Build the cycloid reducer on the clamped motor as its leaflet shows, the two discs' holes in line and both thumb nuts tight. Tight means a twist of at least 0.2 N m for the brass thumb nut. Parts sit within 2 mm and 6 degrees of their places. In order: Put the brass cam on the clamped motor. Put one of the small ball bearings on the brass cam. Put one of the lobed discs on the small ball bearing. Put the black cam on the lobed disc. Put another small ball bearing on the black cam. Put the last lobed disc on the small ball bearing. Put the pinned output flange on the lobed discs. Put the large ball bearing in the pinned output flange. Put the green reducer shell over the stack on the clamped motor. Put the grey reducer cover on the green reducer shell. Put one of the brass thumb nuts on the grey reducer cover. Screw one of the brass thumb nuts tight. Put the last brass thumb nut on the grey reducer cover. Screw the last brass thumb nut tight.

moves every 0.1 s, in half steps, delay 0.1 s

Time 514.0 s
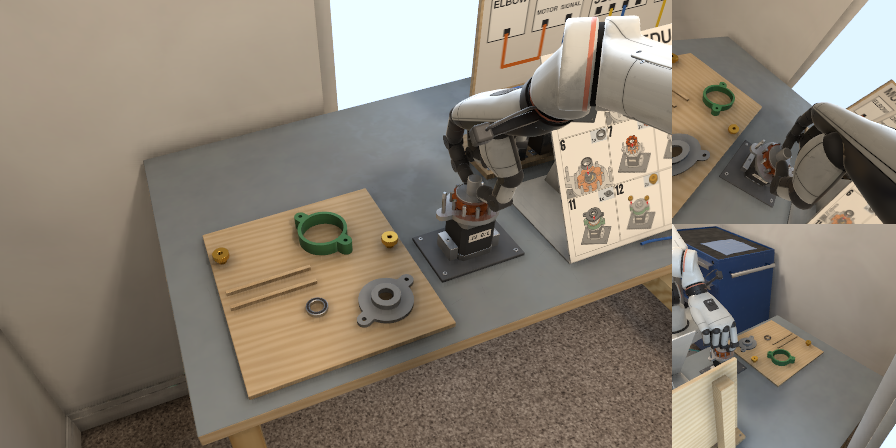C542 R539632409500600502462498592010t524544653i526588655m509564589r486561580l469559572e575549278

Rm500497511r500498506l501498506
Rt500500501m500500509l502497505
Rm500501506r500498505l501498504
Rm500501503r500497505
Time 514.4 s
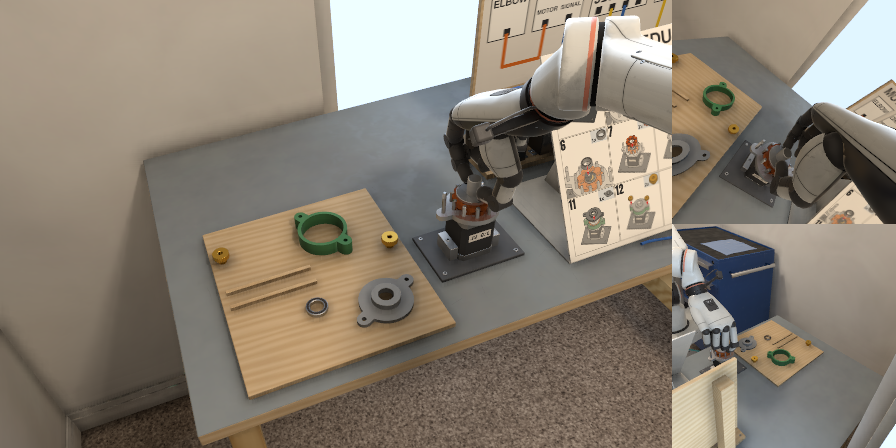C542 R539632409500600502462498592010t524544654i525589656m509561602r486558587l470555580e575549278

Rm500501502r500498504
R501498498t500498500i500502500r500500503l500501502
R499492497
R493484495r500501502l500501502
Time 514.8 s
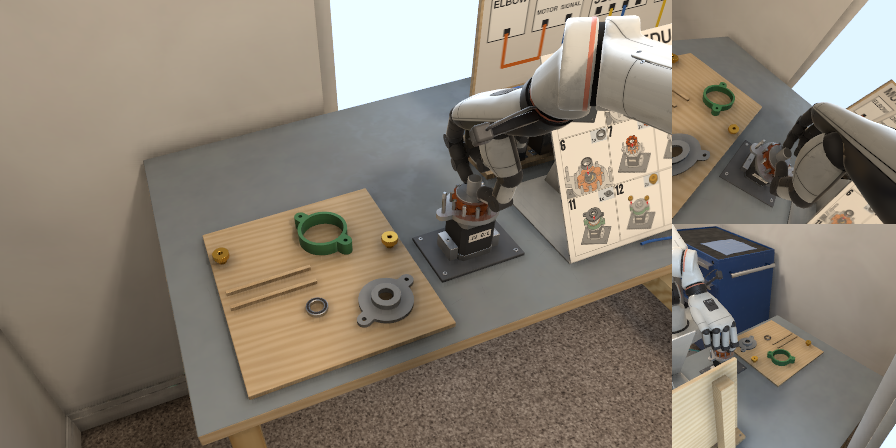C542 R539632409500600502462498592012t524543655i525591656m509562605r486556593l470555583e575549278

R479476489
R463476480t500498500i499502500
R444480469t499492500i498508500
R430486461t499491501i499508500
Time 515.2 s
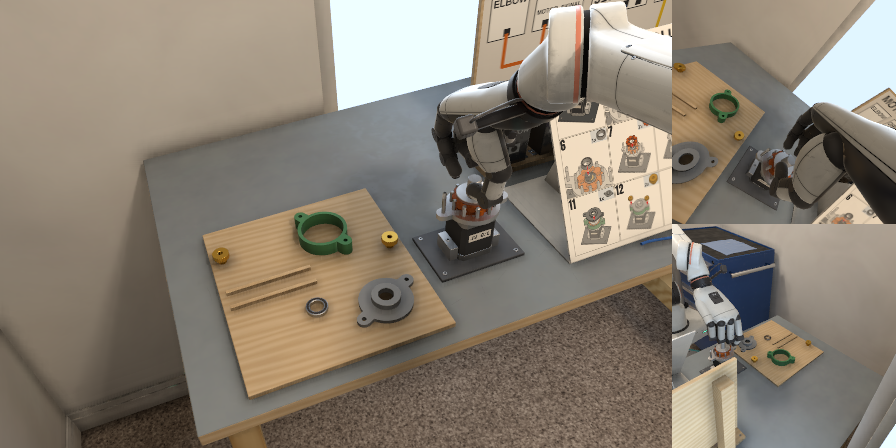C542 R531627405500600503462498592017t524539654i524594656m509562605r486557594l470556585e576549275

R415496455497500501500t499494500
R409504453497502501500t500498500
R406512451
R406520449
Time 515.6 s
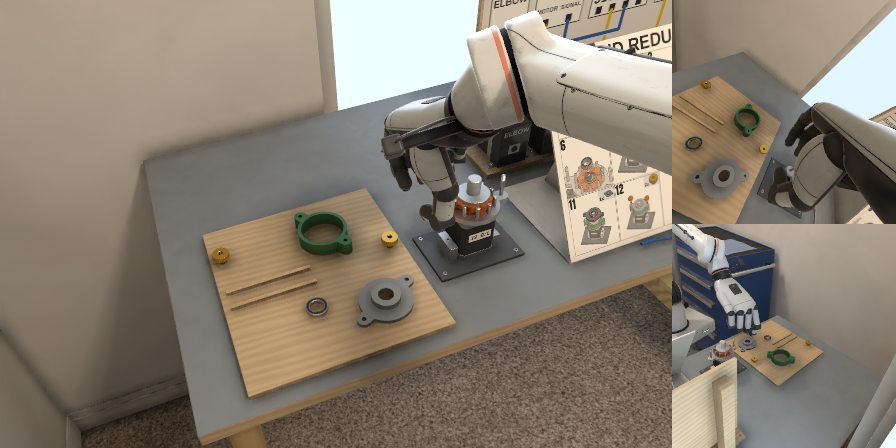C542 R515627396501600502463498593026t523533655i524600656m509562605r486557594l470556585e578549274

R408530450497500503500
R413536454
R419548456
R430554461
